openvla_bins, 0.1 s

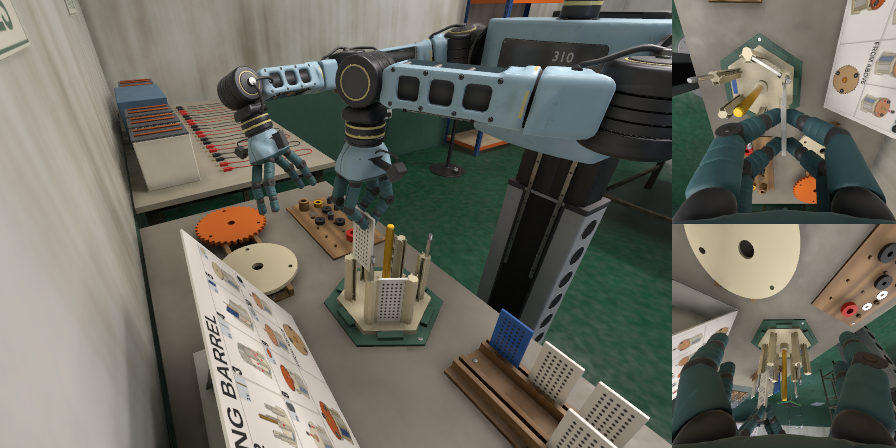R -101 -64 716, 37 88 31, 50 -47 73, 112, tips 19 -66 131, 19 66 131, -19 66 131, -19 -66 131. L 44 -12 583, 1 84 54, -86 28 -42, 0, tips 19 7 129, 19 -7 130, -19 -6 131, -19 8 131. Base. Camera 538, -1 -84 -54

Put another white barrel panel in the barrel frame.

128 128 128 128 128 128 255 128 128 128 128 128 128 128 128 128 128 128 128 128 130 129 130 132 129 0 128 128 128 128 128 128 128 128 128 128 128 128 128 128 128
